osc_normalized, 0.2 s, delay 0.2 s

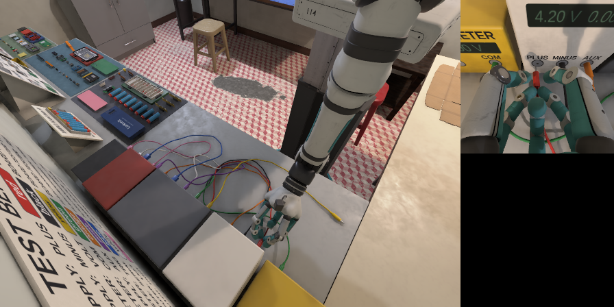R 559 179 49, 79 10 -60, -41 -65 -64, 23, tips 0 -29 147, 27 -9 146, 5 6 147, 12 -17 93, -8 -3 147. Base. Camera 733 250 669, -40 -45 -80, -72 70 -3

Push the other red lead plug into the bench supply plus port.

[0.004, 0.000, -0.002, 0.013, -0.004, -0.026, 0.73, 0.000, 0.000, 0.000, 0.000, 0.000, 0.000, 0.000, 0.000, 0.000, 0.000, 0.000, 0.000, 0.000, 0.000, 0.000, 0.000, 0.000, 0.000]
